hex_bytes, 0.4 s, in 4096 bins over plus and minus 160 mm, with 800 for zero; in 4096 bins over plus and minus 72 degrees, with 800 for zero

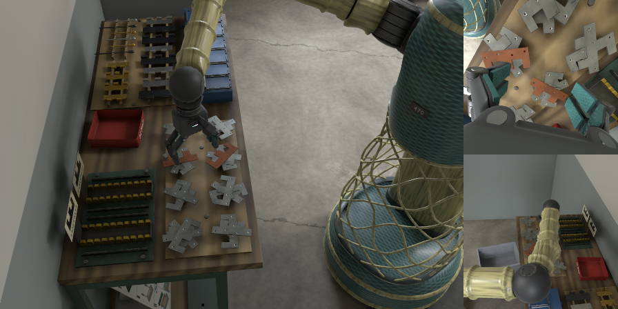R -115 953 880, 0 100 0, -87 0 -50, 106. Camera 1038, -1 74 67, 100 1 0

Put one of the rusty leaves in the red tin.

62B95599F80080293B0DE
